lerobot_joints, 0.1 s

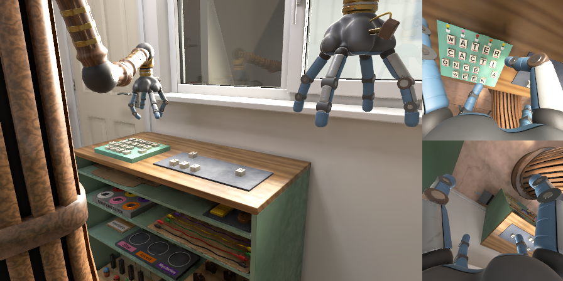R joints 87 87 -121 132 66 -70 -40, 416 -417 320, 0 0 -100, 0 100 0, 195, tips 0 -110 179, 109 0 179, 0 109 179, -109 0 179. L joints 7 12 31 97 -6 -107 123, 531 531 180, 1 0 -100, 95 -30 1, 79, tips 0 50 179, 145 0 158, 0 -49 179, -144 0 159. Torso joints 621. Base. Camera -180 -648 419, 66 70 -26, 73 -69 -1
{"right_j1.pos": 87.1, "right_j2.pos": 86.8, "right_j3.pos": -120.9, "right_j4.pos": 131.8, "right_j5.pos": 65.9, "right_j6.pos": -69.7, "right_j7.pos": -40.0, "right_grip.pos": 100, "right_thumb_x.pos": 0.0, "right_thumb_y.pos": -109.6, "right_thumb_z.pos": 178.9, "right_index_x.pos": 109.4, "right_index_y.pos": 0.0, "right_index_z.pos": 179.0, "right_middle_x.pos": 0.0, "right_middle_y.pos": 109.4, "right_middle_z.pos": 179.0, "right_ring_x.pos": -109.4, "right_ring_y.pos": 0.0, "right_ring_z.pos": 179.0, "left_j1.pos": 7.0, "left_j2.pos": 12.5, "left_j3.pos": 30.9, "left_j4.pos": 96.7, "left_j5.pos": -6.2, "left_j6.pos": -106.9, "left_j7.pos": 123.2, "left_grip.pos": 41, "left_thumb_x.pos": 0.0, "left_thumb_y.pos": 49.6, "left_thumb_z.pos": 178.8, "left_index_x.pos": 145.0, "left_index_y.pos": 0.0, "left_index_z.pos": 158.3, "left_middle_x.pos": -0.1, "left_middle_y.pos": -49.4, "left_middle_z.pos": 178.6, "left_ring_x.pos": -144.5, "left_ring_y.pos": 0.0, "left_ring_z.pos": 159.0, "t1.pos": 620.9, "forward.pos": 0.0, "left.pos": 0.0, "turn_left.pos": 0.0}

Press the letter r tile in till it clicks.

{"right_j1.pos": 87.1, "right_j2.pos": 86.8, "right_j3.pos": -121.0, "right_j4.pos": 131.8, "right_j5.pos": 65.9, "right_j6.pos": -69.7, "right_j7.pos": -40.0, "right_grip.pos": 100, "right_thumb_x.pos": 0.0, "right_thumb_y.pos": -109.6, "right_thumb_z.pos": 178.9, "right_index_x.pos": 109.4, "right_index_y.pos": 0.0, "right_index_z.pos": 179.0, "right_middle_x.pos": 0.0, "right_middle_y.pos": 109.4, "right_middle_z.pos": 179.0, "right_ring_x.pos": -109.4, "right_ring_y.pos": 0.0, "right_ring_z.pos": 179.0, "left_j1.pos": 8.2, "left_j2.pos": 13.5, "left_j3.pos": 30.3, "left_j4.pos": 99.6, "left_j5.pos": -7.1, "left_j6.pos": -111.2, "left_j7.pos": 117.1, "left_grip.pos": 41, "left_thumb_x.pos": 0.0, "left_thumb_y.pos": 50.1, "left_thumb_z.pos": 179.2, "left_index_x.pos": 146.5, "left_index_y.pos": 0.0, "left_index_z.pos": 156.8, "left_middle_x.pos": 0.0, "left_middle_y.pos": -49.7, "left_middle_z.pos": 178.6, "left_ring_x.pos": -146.2, "left_ring_y.pos": 0.0, "left_ring_z.pos": 157.3, "t1.pos": 620.8, "forward.pos": 0.0, "left.pos": 0.0, "turn_left.pos": 0.0}
